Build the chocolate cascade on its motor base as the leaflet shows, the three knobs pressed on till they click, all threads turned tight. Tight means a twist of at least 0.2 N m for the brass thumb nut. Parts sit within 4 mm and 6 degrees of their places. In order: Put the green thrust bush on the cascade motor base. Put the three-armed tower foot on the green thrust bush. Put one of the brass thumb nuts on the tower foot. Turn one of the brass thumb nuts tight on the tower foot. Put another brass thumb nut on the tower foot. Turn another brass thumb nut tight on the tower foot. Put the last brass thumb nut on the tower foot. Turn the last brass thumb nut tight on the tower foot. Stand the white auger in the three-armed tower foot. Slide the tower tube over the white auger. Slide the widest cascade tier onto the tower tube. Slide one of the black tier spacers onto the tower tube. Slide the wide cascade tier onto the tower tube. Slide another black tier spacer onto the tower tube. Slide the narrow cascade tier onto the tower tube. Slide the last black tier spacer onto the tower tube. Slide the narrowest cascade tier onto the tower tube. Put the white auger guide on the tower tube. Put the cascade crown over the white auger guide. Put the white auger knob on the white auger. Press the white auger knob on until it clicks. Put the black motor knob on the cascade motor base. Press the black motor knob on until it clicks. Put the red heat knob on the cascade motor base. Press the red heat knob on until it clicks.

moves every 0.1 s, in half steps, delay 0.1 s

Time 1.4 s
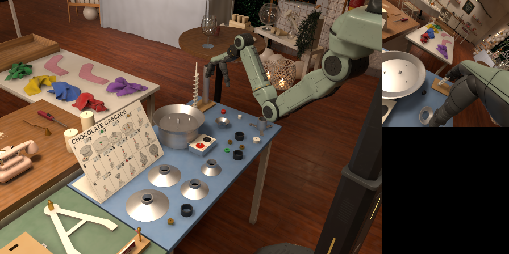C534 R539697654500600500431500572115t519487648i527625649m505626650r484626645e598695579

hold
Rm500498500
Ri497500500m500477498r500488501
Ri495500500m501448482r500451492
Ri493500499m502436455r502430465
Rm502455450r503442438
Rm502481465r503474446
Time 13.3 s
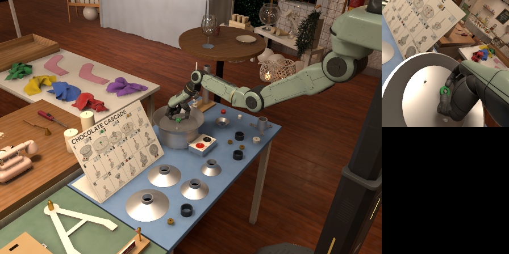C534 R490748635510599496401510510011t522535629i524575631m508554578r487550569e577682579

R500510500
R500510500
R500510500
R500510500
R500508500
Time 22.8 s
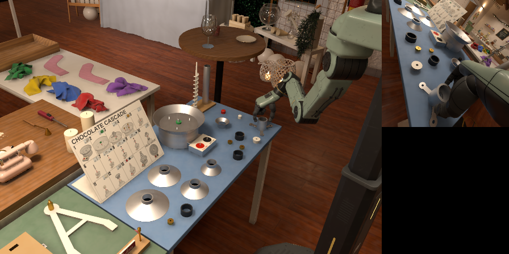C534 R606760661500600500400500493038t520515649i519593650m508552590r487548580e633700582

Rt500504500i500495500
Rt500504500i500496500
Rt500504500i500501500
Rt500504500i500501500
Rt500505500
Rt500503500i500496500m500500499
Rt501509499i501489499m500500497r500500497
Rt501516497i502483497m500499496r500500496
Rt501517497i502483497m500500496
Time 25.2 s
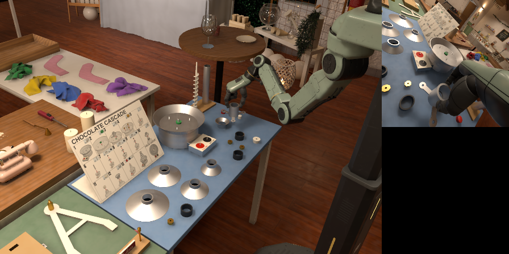C534 R558731652501600500400501493029t520523649i519588650m508555576r487551567e612698581

R406456477502500501500
R406460477
R405464476
R403470475501498503500
R402480474
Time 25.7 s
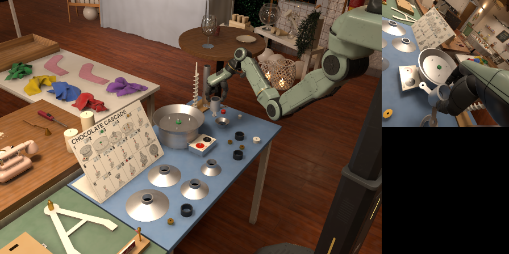C534 R532720646501600500400501493029t520523649i519588650m508555576r487551567e599693582

R403490472
R401502471
R403514472
R406522475
R411526478
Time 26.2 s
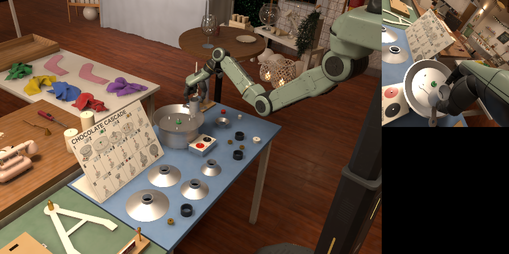C534 R505721638501600500400501492029t520523649i519588650m508555576r487551567e585687581

R428526482
R449524487
R476526493
R494526498
R502518501
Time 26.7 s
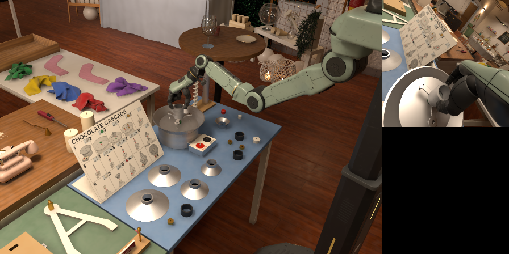C534 R490728634501600500400501492029t520523649i519588650m508555576r487551567e579683580

R502506501500500500500
hold
hold
hold
R503502502499498502500
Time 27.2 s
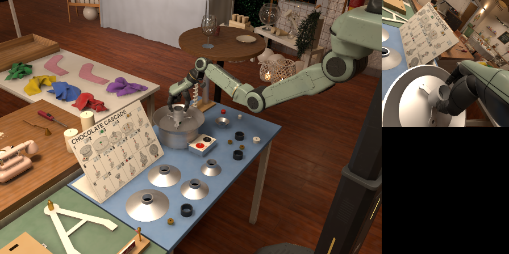C534 R490730634500600500400500492029t520523649i519588650m508555576r487551567e579683580

R503506502498498503500
R502510501t500518496i503481496r500501500
R501510498
R501508498
R500508500
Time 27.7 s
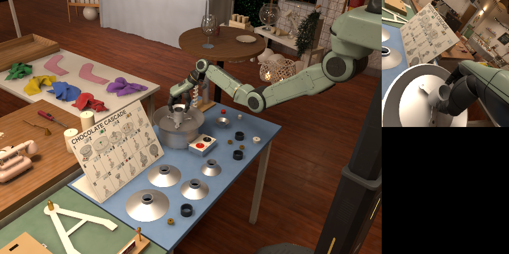C534 R491733635499600499400499492029t519523648i520588650m508555576r487552567e580684580

R500510500
R500508500
R500508500
R500508500
R501506498
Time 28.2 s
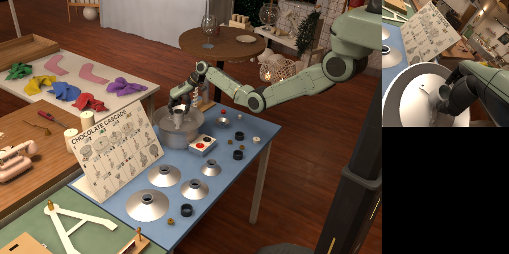C534 R490736635499600499400499492029t519523648i520588650m508555576r487552567e580684580

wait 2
R500500500t501515498i502484497
Rt500506499i501493499
Rt500499500i500501500
hold
Ri500501500
Rt500499500
Rt500498500i500502500
Rt500494500i500506500m500499503r500499502
Rt500492500i500510500m500498508r500498506
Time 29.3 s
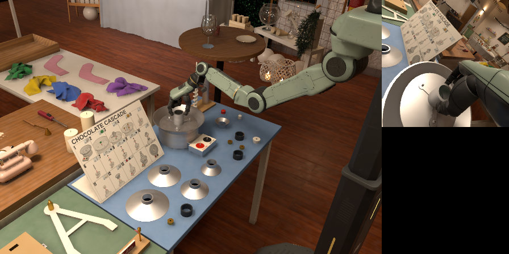C534 R491736635499600499400499492034t519520648i520591650m508554576r487552567e580684580

Rt501494500i500507500m500498509r500499506
Rm500499508r500499507
Rm500500506r500499506
Rr500498505
Rr500499503
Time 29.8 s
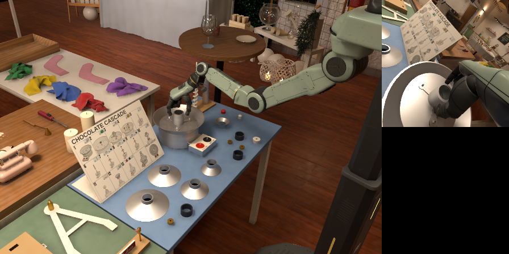C534 R491736635499600499400499492043t520513648i519599650m508552587r487549576e580684580

R500498500m500500501
R500488500r500500501
R500474500
R506466499500498500500
R511466498
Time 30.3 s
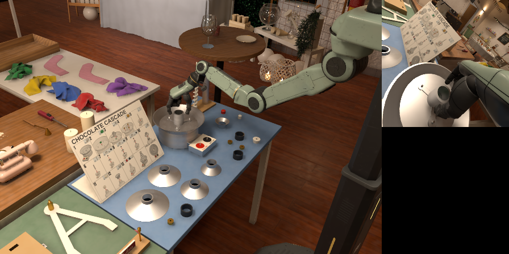C534 R491733635499600499400499492044t520513648i519599650m508552589r487548580e580684580

R533470491502498501500
R557476483506496502500
R581486478506496502500
R593494474508496503500
R600506471509494501500
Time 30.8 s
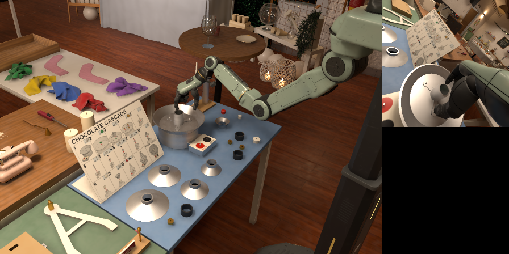C534 R505726631497600504401497489044t520513648i519599650m508552589r487548580e592696573

R604518469510494500500
R604528469512494501500
R600538467513494499500
R599544468513494499500
R595550470513496499500
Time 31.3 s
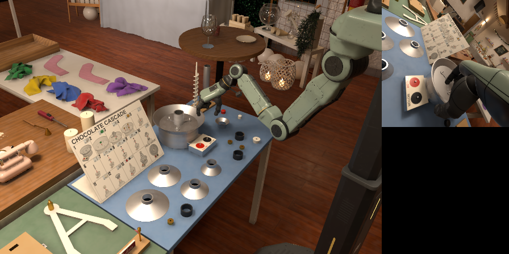C534 R529731624494599515401497484044t520513648i519599650m508552589r487548580e607708560

R592554471511496498500
R594556469511496498500
R594558469510494500500
R591558470510494500500
R584556473510496500500
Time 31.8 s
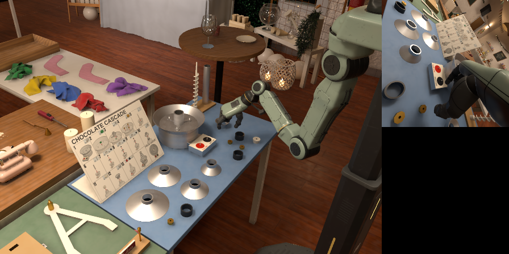C534 R558747615492596527402498478044t520513648i519599650m508552589r487548580e627716535

R577552475508498498500
R558544482507498497500
R536534490
R517522497501500498500
R506508499501500498500
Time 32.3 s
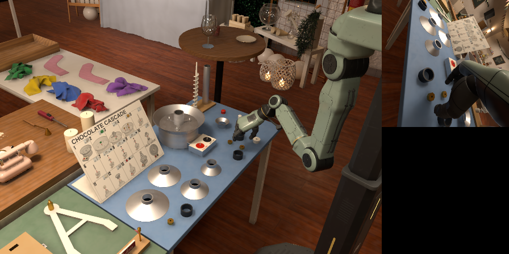C534 R574758611492594533403500476044t520513648i520599650m508552589r487548580e632717523

R500502500
hold
Rt500501500
R500508500500498500500t500505500i500496500
R499524502500496500500t500506500i500495500
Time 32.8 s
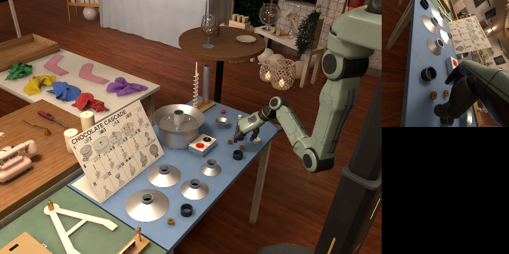C534 R574759611492594533403500476043t520513648i520599650m508552589r487548580e632717523

R498536506500494500500i500495500
R498542506t500504500i500495500
R498540506500498500500t500504500i500495500
R498534503i500495500
R498520503t500503500i500495500
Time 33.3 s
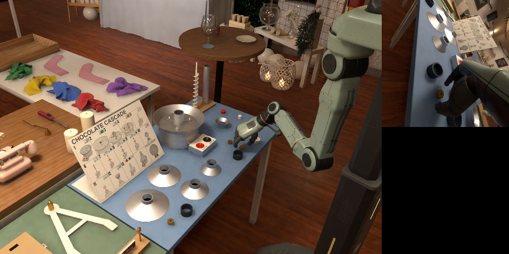C534 R573768612491594533404500473033t520520648i520592650m508552589r487548580e632717524

R500508500t500503500i500495500
Rt500504500i500495500
Rt500504500i500495500
Rt500504500i501495500
Rt500504500i501495500
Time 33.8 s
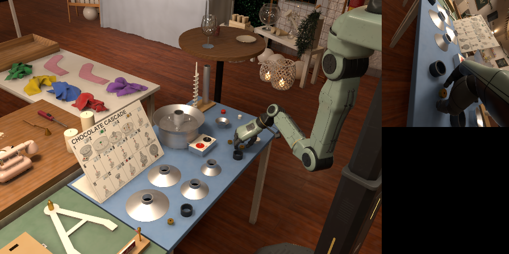C534 R573771612491594533404500472024t520525649i520584650m508552589r487548580e632717525

Rt500504500i501495500
Rt499504500i500494500
Rt499504500i500494500
Rt500504500i501494500
Rt500504500i501494500
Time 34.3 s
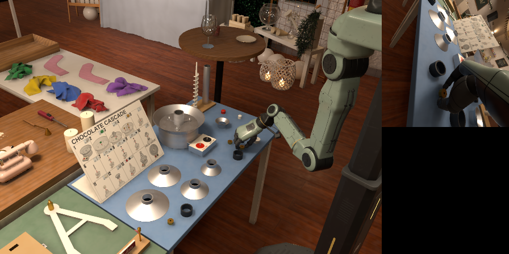C534 R573771612491594533404500472014t519532649i521577651m508552589r487548580e632717524

Rt500504500i501493500
Rt500501500i500497499
Rt501504499i501494498m500500499r500500499
Rt501508498i502491497m500500496r500500497
Rt501511497i502489496r500500496
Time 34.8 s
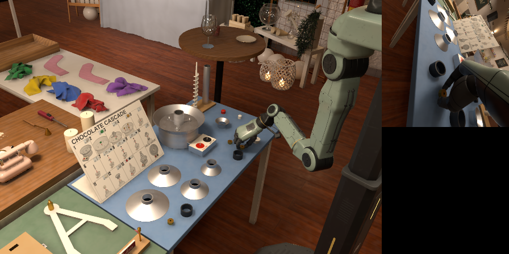C534 R573771612491594533404500472010t519533649i521574651m508552589r487548579e632717524

Rm500500496r500500496
R499494502i501488497m500500496r500500497
R494482501500504500500t501507498i501492498m500500496r500500497
R479470503t501505499i501494499m500500496r500500497
R461462505498498499500m500500497r500501497
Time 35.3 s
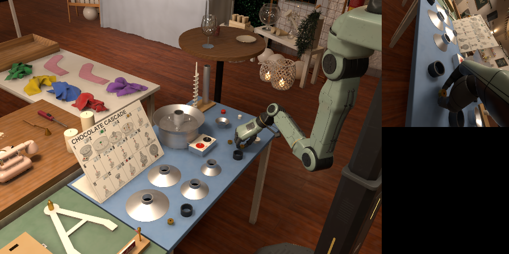C534 R573769612491594533404500474010t519534648i521573650m508552583r487548574e632717524

R439454507498494499500
R424446509500494500500r500501499
R417440509500494500500
R416438510500494500500t500506499m500500501
R417438509501492503500
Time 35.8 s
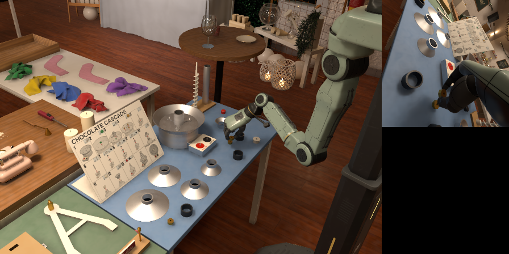C534 R556756614491594532405501470010t520533648i521573651m508553580r487550571e627716534

R416436506501492503500t500507499m500501500r500501500
R417436504499494502500t501506499
R417436501499494502500
R411444500r500500501
R405458501500496500500m500500501
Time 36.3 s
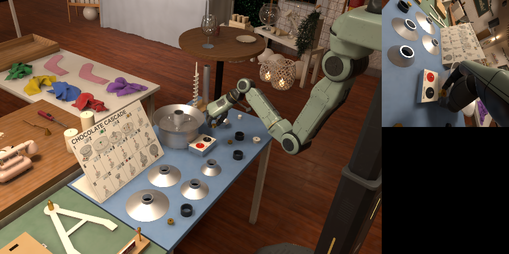C534 R532739616489594532407501464011t520533649i521573651m508553580r487550571e614713549

R400478505
R398496511t501507498i501493498m500499500r500500499
R399512513501498503500t501508498i501492498m500500498r500500498
R401520514t501509498i501491497m500500497r500501497
R413522514t501510498i501490497m500501497
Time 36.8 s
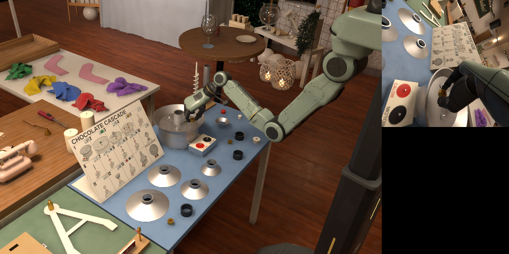C534 R502735618489594531407501462010t520534648i521573651m508553579r487550570e593703561

R431520513t501511498i501489497r500501498
R457522510m500501498
R482526505
R497520501
Rt501509498i502490497
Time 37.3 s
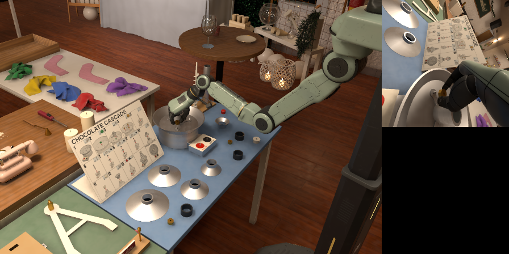C534 R489741620488594531407501462010t520534649i521573651m508554576r487552568e587698563

R503502499t500506498i501494498
Rt500505499m500499502r500499502
Ri500495499m500499503r500499503
R500500500502500501500m500499504
R499502494
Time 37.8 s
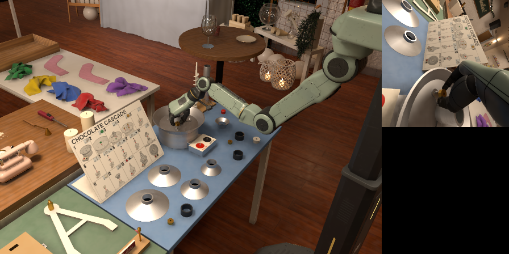C534 R489742620488594532407501462011t519534649i521574651m508553578r487551570e587699563

R500506490501500503500
R501508491501500503500
R501508496
R499508497
R501512498
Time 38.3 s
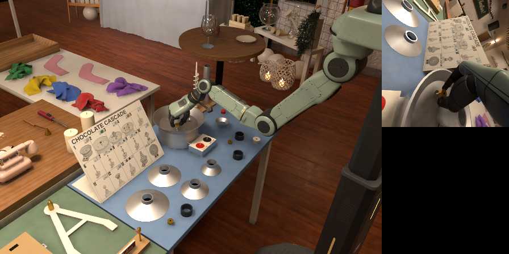C534 R489743619486594532407499462010t519534649i521574651m508553580r487551571e588700561

R500512500t501506499i501493498
R499506502502500501500t501505499i501494498r500499501
Rt501506498i501494498
R500500500t501508498i501493498
R499500502i501492498m500500498r500501498
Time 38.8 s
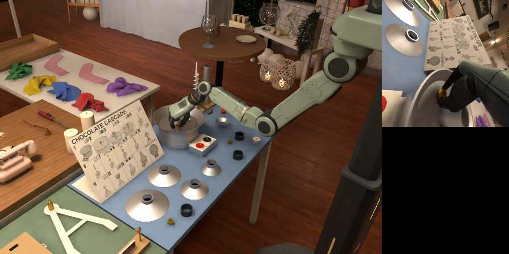C534 R489745618486593533408499462010t520534648i521573650m508553580r487550571e589700561

hold
Rm500500497r500501498
hold
hold
Rt500506499i501495499r500500499
R499500502500510500500t500507499i501494499m500500501r499500500
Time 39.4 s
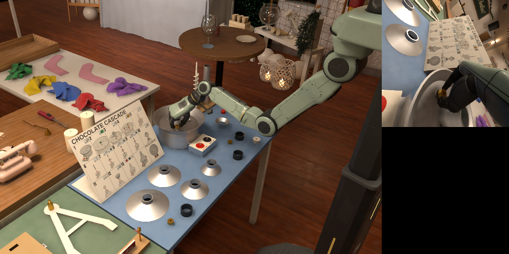C534 R489745618486593533408499462010t520534648i521573650m509553577r487551569e589700561

R499500502500522500500t500508498i501493498
R497500501500530500500t500509498i501491497
R497500501500532500500t500505499i501494498
R499500502500532500500m500500501r501500501
R499500502500530500500m500500502r501499502
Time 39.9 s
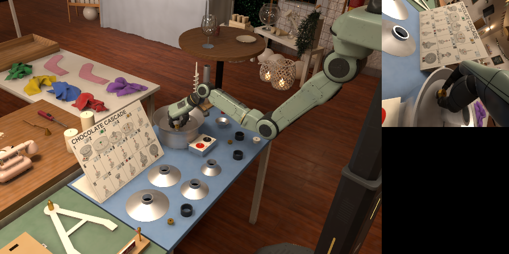C534 R489745618493594534402499481010t519534649i521573650m509553578r486551569e589702558

R499500502502518501500i500495499
R499500502503506499500
Rt501507499r500500501
R499502502500500500500t501508498i501493498
Rt501507498i501494498r500500499
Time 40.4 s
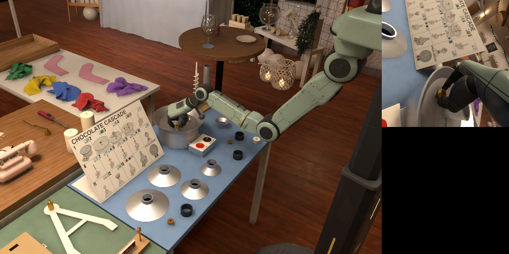C534 R488745619498593536400499496011t520533649i521573651m509553580r487550571e589703555

Rt500503499i500498499r500500499
Rt499500500i500501500
R502500501t500499500
Ri500501500
Rt500499500i500501500
Rt500498500i499503500
Rt500495500i499507500m500500502r500499502
Rt500497500i499507500r500499505
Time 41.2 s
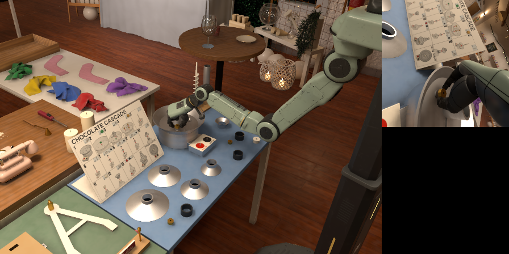C534 R489745619498593536400499496015t520531649i521576650m509553580r487550571e589703555

Rt500499500i499504500m500500503r500499506
Rt500502500r500499506
R501502498498498499500t500503500m499500503
R505502496497496498500
R506502487m500500503r500500501
